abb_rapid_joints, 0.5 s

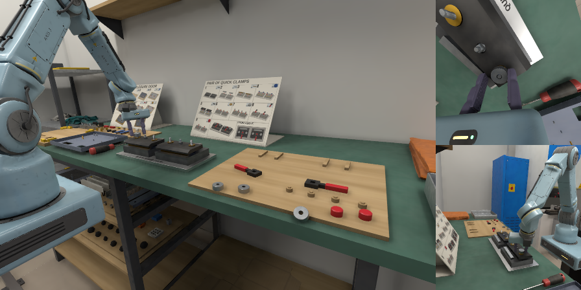R joints -30 35 -7 110 -24 56 -49, 473 153 83, -12 -25 -96, -91 42 0, 37. Torso joints 538. Base. Camera -61 -630 267, 79 55 -28, 56 -83 -6
MoveAbsJ [-29.9,34.9,-6.7,110.3,-24.0,55.6,-49.3], vmax, fine, tool0;
g_MoveTo 36.8;
Set_torso [537.6];
Set_base [0.0,0.0,0.0];

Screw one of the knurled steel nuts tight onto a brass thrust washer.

MoveAbsJ [-19.2,29.8,1.2,118.8,-10.8,36.2,-53.4], vmax, fine, tool0;
Set_base [0.0,-0.3,0.0];
